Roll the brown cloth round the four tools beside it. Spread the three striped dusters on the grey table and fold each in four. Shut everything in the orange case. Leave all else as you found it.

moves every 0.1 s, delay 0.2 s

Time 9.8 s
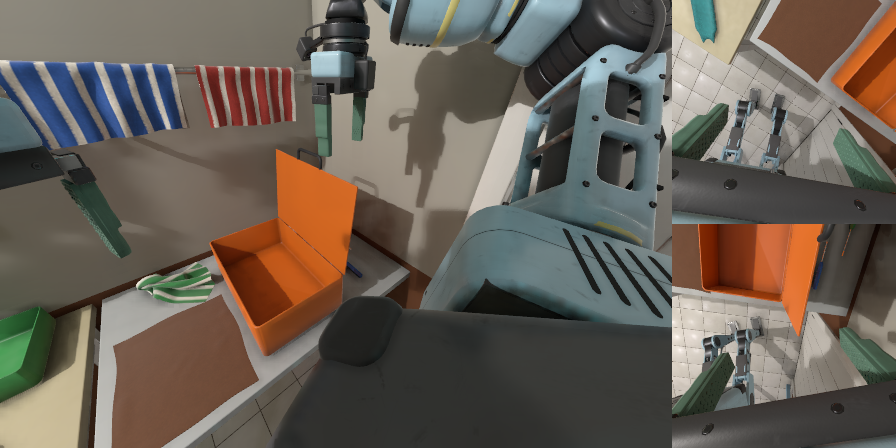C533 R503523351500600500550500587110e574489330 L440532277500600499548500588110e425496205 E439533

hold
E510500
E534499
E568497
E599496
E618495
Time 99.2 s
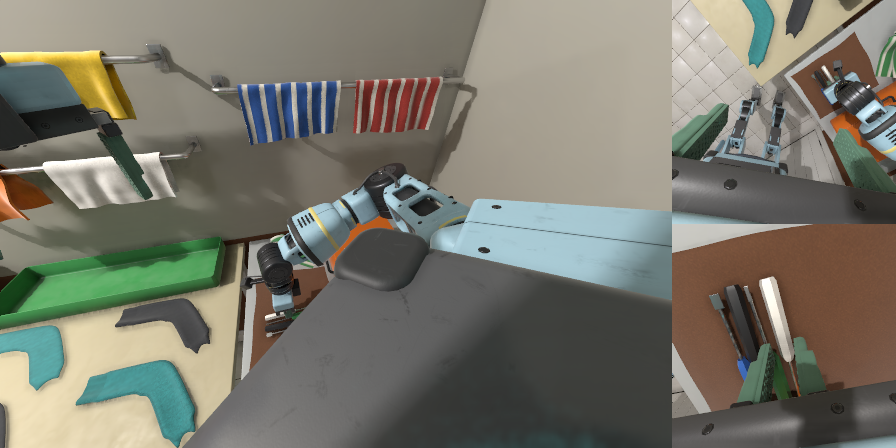C540 R467649333500600500475500597022e532562357 L433534294500600500558500582110e414510227 E446540

R501474502
R502475501
R501481500
R501487501
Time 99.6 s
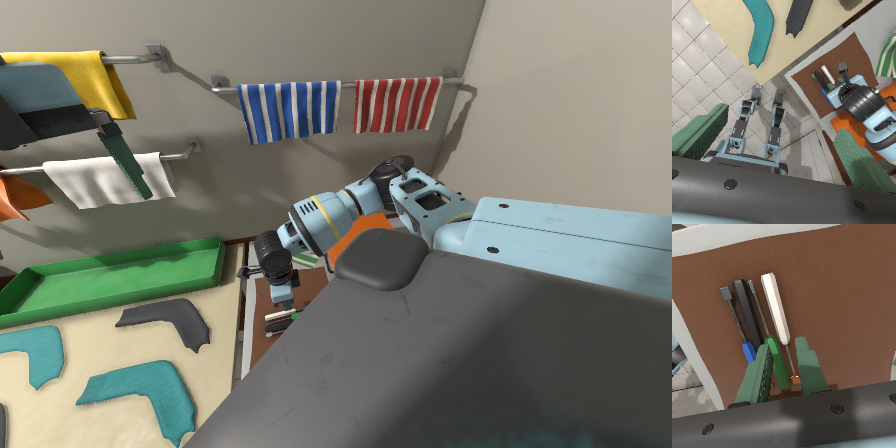C540 R467639333500600501475499597025e534557358 L433534294500600500558500582110e414510227 E446540

R500493501
R500498500
hold
hold
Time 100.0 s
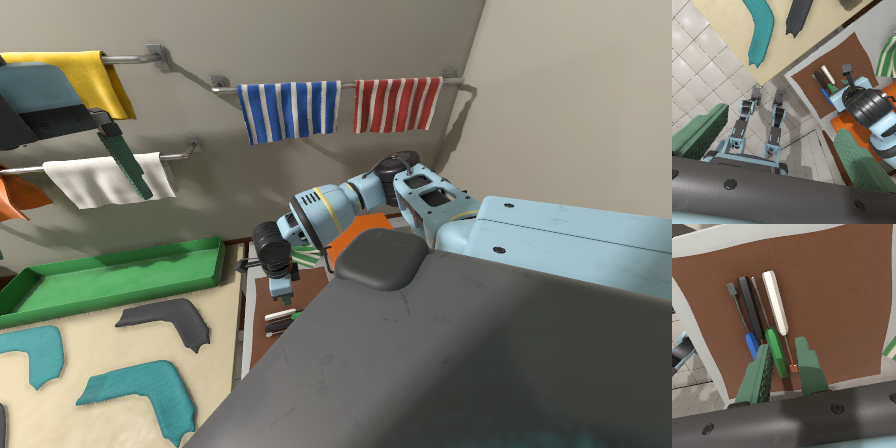C540 R467635334500600501475499597025e535556358 L433534294500600500558500582110e414510227 E446540

R501498501500503499500
R502494503501506498500
R504490506502510497500
R506486508502513496500
R506484509502516495500e499490501
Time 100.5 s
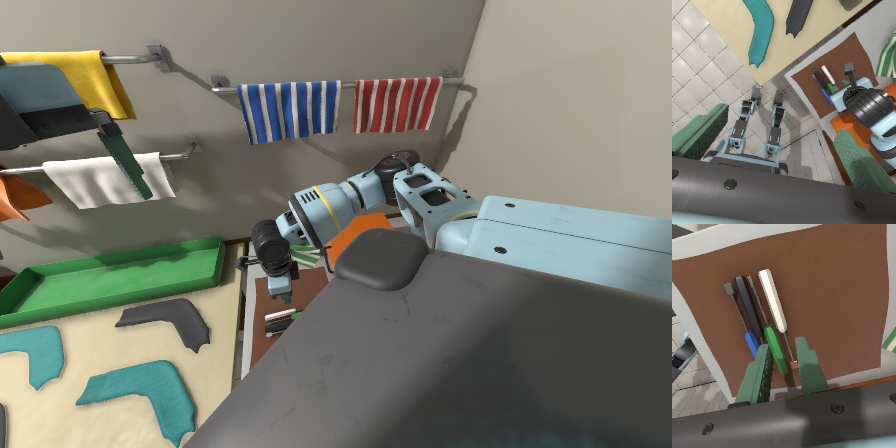C540 R468633335503600502483499599025e535555358 L433534294500600500558500582110e414510227 E446540

R507483510503517495500
R507483510503517495500
R507483509503517495500
R507484510504517495500
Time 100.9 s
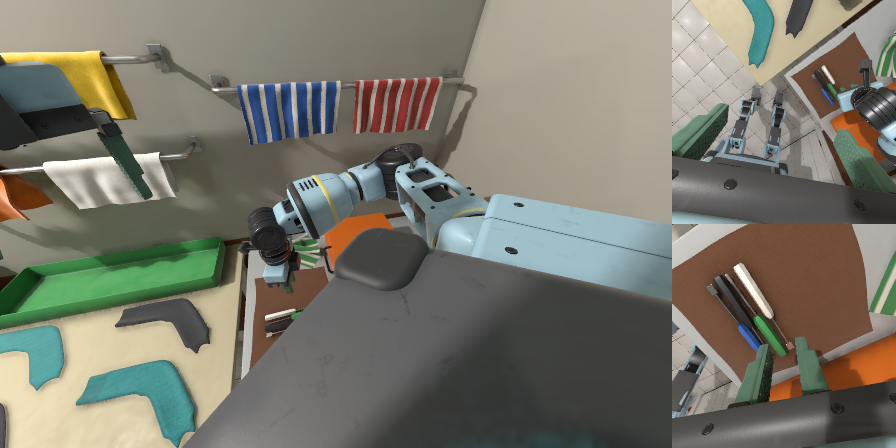C540 R471626339511599504508495600025e536551359 L433534294500600500558500582110e414510227 E446540

R507485510504517495500
R507489509505516495500
R508493509506516495500
R508497510507516495500
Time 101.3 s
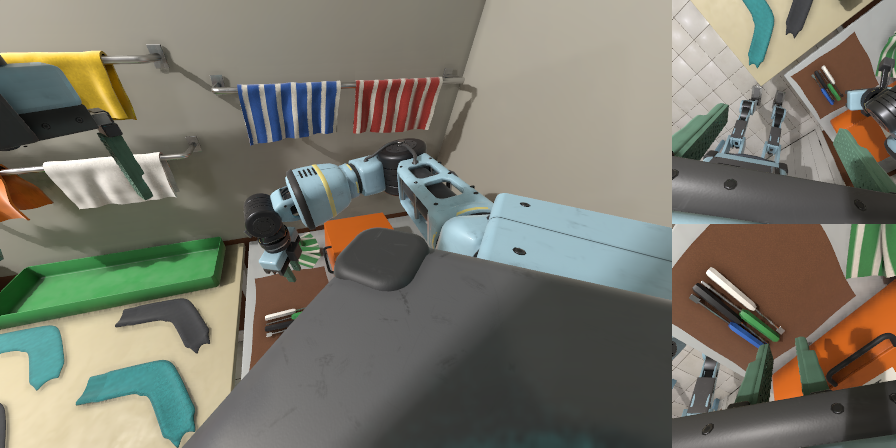C540 R474620343520598506532488594025e535549359 L433534294500600500558500582110e414510227 E446540

R508499510508516496500e497496500
R509500509508516496500
R509500509508515496497
R509501509508515495500
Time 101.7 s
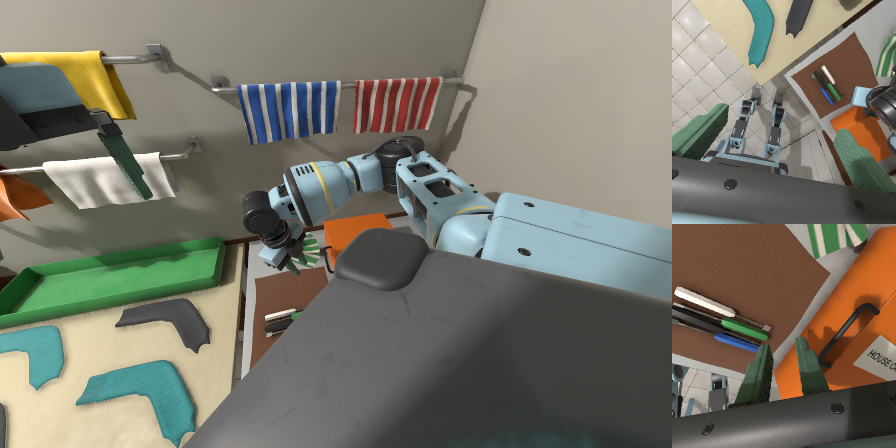C540 R478619347528595511552475582025e534548359 L433534294500600500558500582110e414510227 E446540

R508501509508516495500
R508500509508516495500
R509500509508516496500
R509500508508515496500
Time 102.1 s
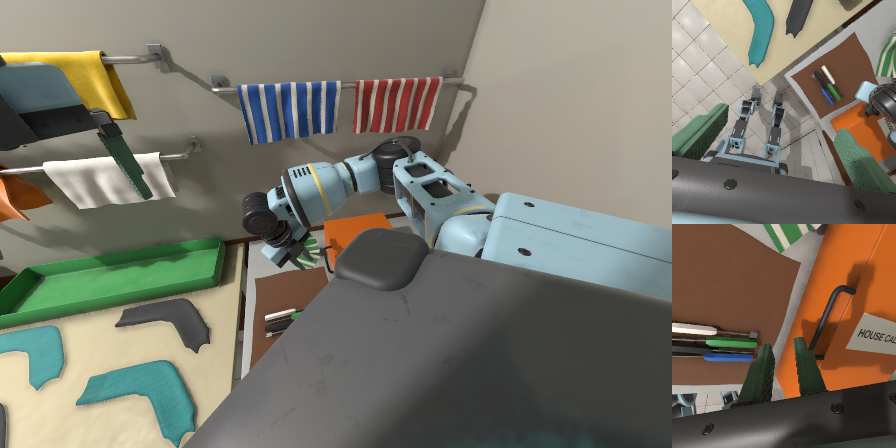C540 R482619352538591514567462564022e533548359 L433534294500600500558500582110e414510227 E446540

R509500508508515496500
R508500508508515495500
R508500508508515495500
R509501508508514496500e497499500
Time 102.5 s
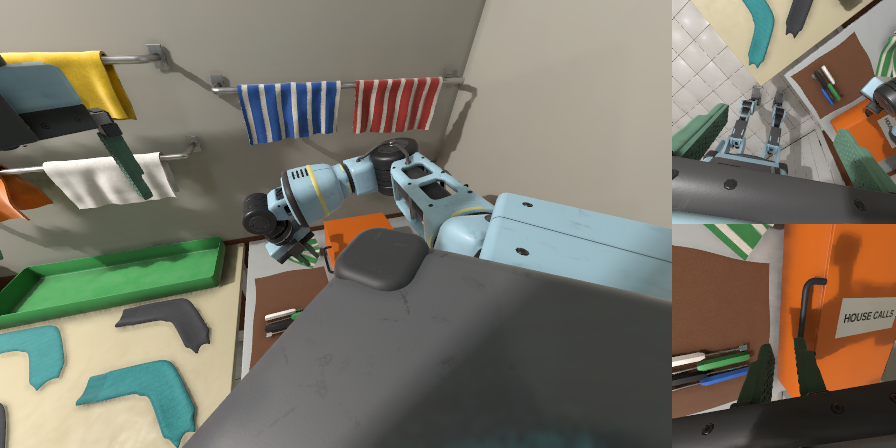C540 R485619355548587515577451541022e531549358 L433534294500600500558500582110e414510227 E446540

R510504507507513497500e499499500
R510507506504509498500
R509509504502504499500
R508510503501502499500
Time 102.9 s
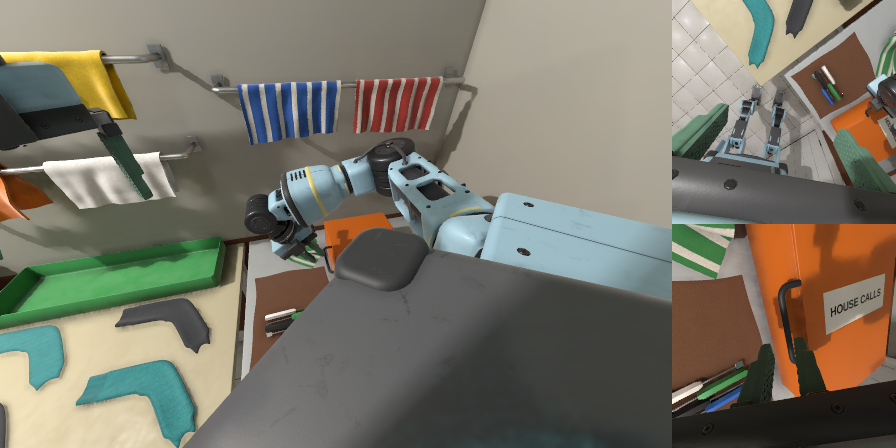C540 R489621358554583514580444522022e531549358 L433534294500600500558500582110e414510227 E446540

R505507501
R502504501
hold
R500500500
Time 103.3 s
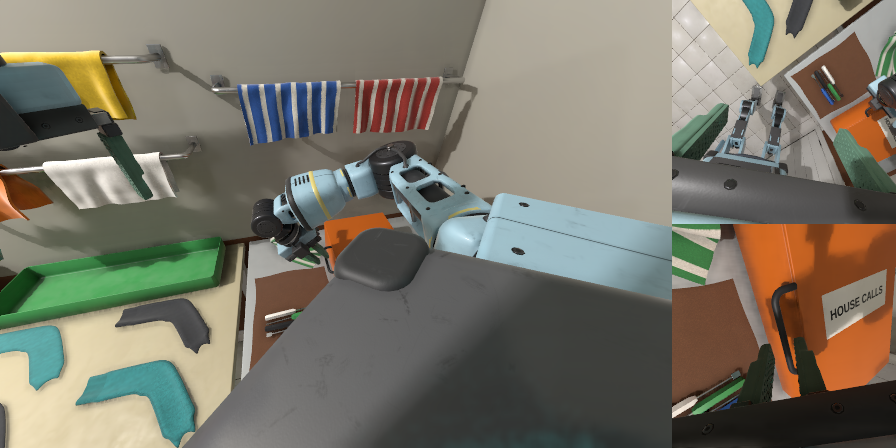C540 R492624359555582513580443520022e532551358 L433534294500600500558500582110e414510227 E446540

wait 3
L502501501501500499500
L505501502502500497500
L507502503502499495500e498501499
L509502505503498493500e497501497
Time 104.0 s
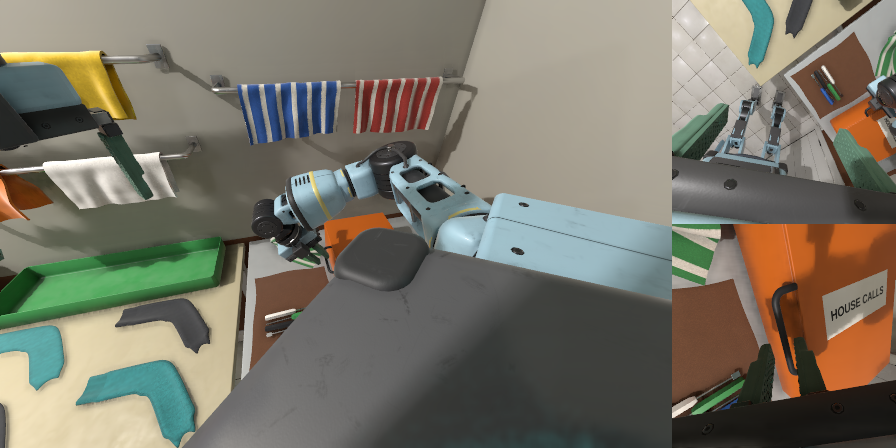C540 R492624359555582513580443520022e532551358 L434534295501600501558499582110e414510227 E446540

L512502506504498492500e496502496
L515502506504498490500e496501496
L517502507505498488500e495502497
L519501508505497486500e494504496
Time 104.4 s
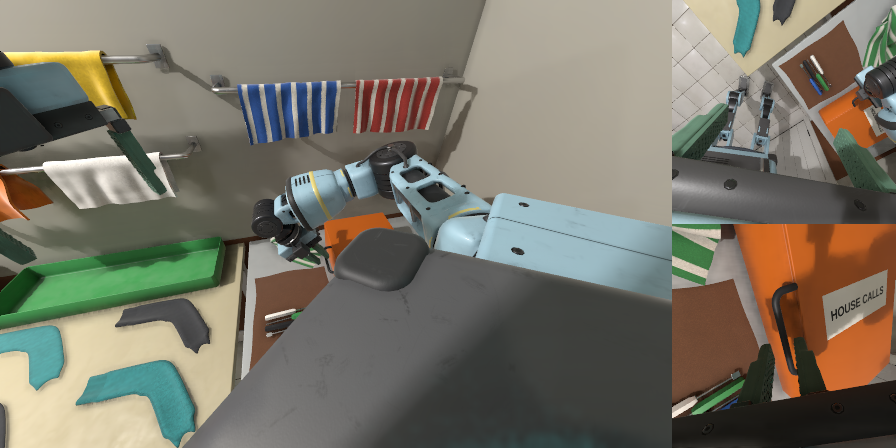C540 R492624359555582513580443520022e532551358 L438535297512599506555489583110e412511226 E446540

L522499508505496484500e493504494
L524496508505494483500e493504494
L525493507505493481500e492505495
L527490508504493478500e492506494
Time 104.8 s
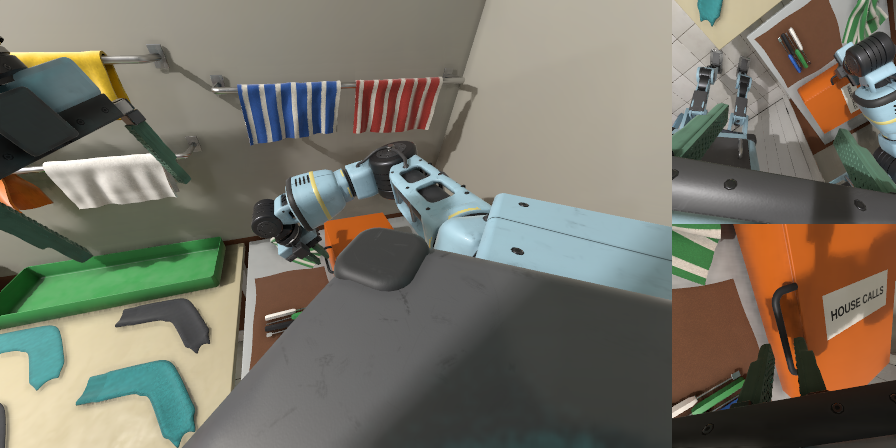C540 R492624359555582513580443520022e532551358 L447535300532594514546472584110e410512224 E446540

L526488508503492476500e491507492
L525483508503490475500e490506491
L523479508502489473500e489507489
L521477508500488471500e490508492
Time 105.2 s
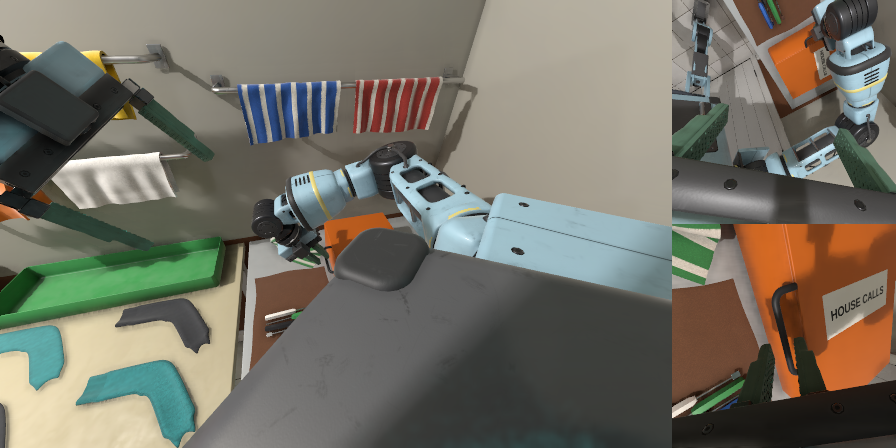C540 R492624359555582513580443520022e532551358 L459531304558578524524455586110e406514221 E446540

L517472509498487469500e490507490
L511470510496486468500e490508490
L504469511494485467500e490510490
L499467512493484466500e490509489
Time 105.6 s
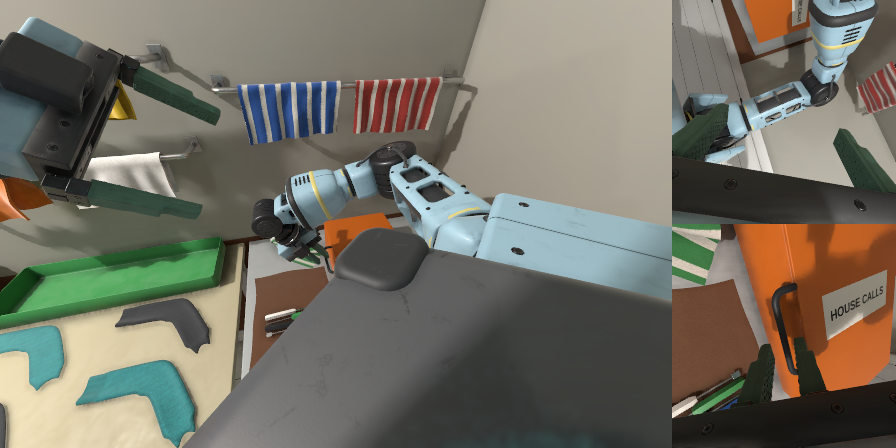C540 R492624359555582513580443520022e532551358 L467520307580547537486454588110e402517216 E446540

L491470514491483465500e489511487
L483474515489482464500e489511488
L476476516487482464500e490509486
L468483517485482463500e491510487
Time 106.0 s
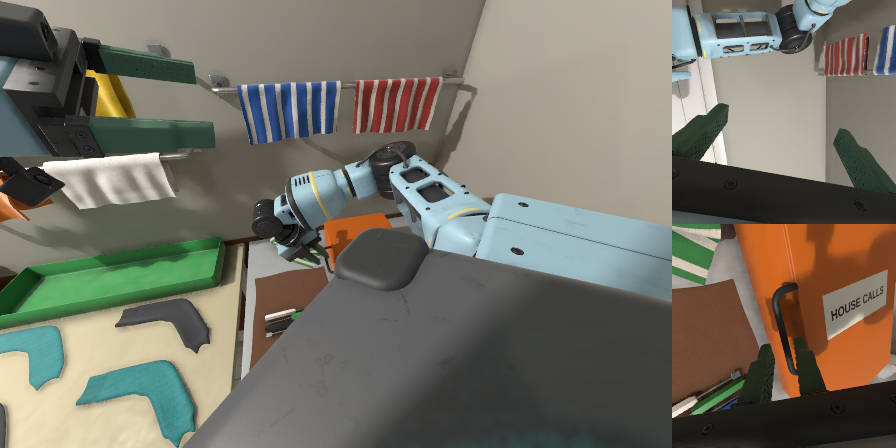C540 R492624359555582513580443520022e532551358 L465506313583511555447483583110e398521212 E446540

L462490517484481463500e491510487
L456500517482480463500e491511487
L451511516480480463500
L451518513480481465500
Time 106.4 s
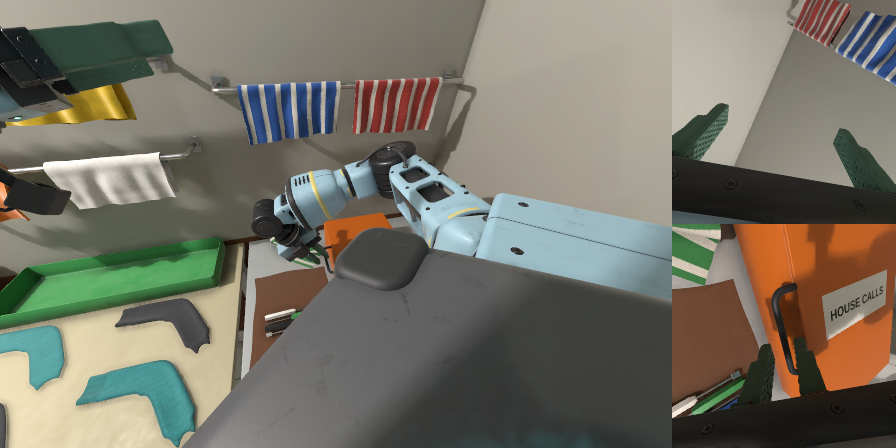C540 R492624359555582513580443520022e532551358 L451500320562485577431536563110e394525206 E446540

L451529509479480466500
L451539504477480466500e493509486
L453548499476480467500
L458555493476480469500
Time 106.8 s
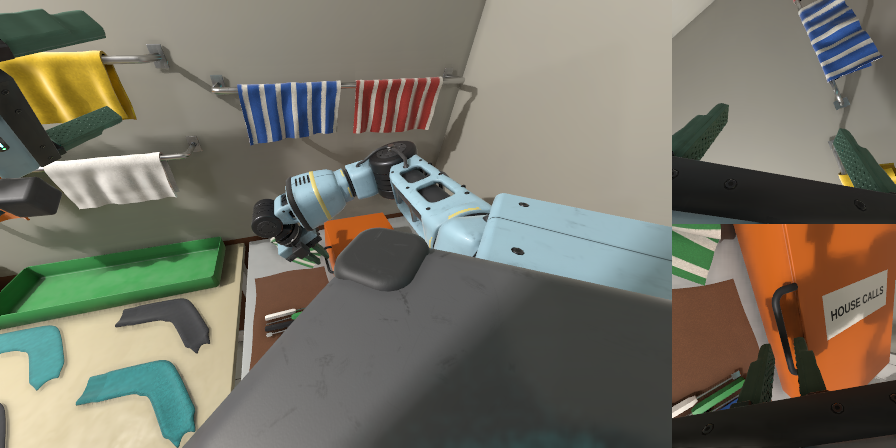C540 R492624359555582513580443520022e532551358 L430510325528488595450583525110e391529200 E446540

L463558487476479471500
L469563481475480473500e496508488
L475565474474481475500e496508488
L481565467474481476500e496507488
